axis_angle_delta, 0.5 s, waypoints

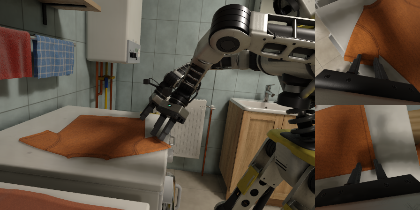R 537 -230 874, 56 2 -83, 4 -100 0, 36. L 474 -10 874, 47 31 -82, 56 -83 0, 36. Base. Camera 507 627 1120, -4 -98 -22, -100 2 8

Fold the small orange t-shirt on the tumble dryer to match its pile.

right position: 0.1 0.1 -0.8
left position: 0.0 0.0 -0.9; rotation: -0.36 0.66 -0.66 0.1
base: 0.0 0.0 0.0
